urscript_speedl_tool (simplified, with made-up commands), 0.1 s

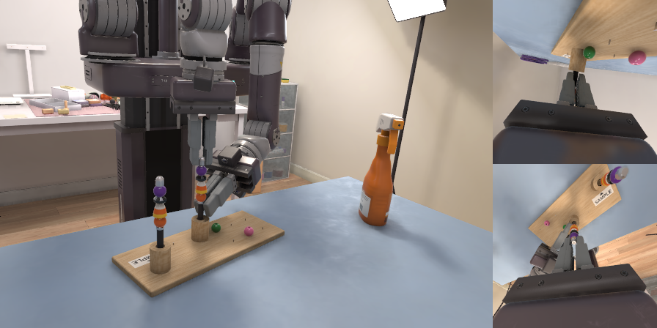R -63 173 584, 0 100 1, -95 0 -30, 11. L -54 262 589, -44 40 -81, 88 1 -47, 9. Base. Camera 330, 2 30 95, 100 -6 0

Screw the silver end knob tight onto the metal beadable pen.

right: speedl(in_tool([0.000, 0.000, 0.000, 0.00, 0.00, 0.52]), a=5)
right: rq_move(237)
left: speedl(in_tool([0.000, 0.000, 0.000, 0.00, 0.00, 0.00]), a=5)
left: rq_move(255)
set_base([0.000, 0.000, 0.00])
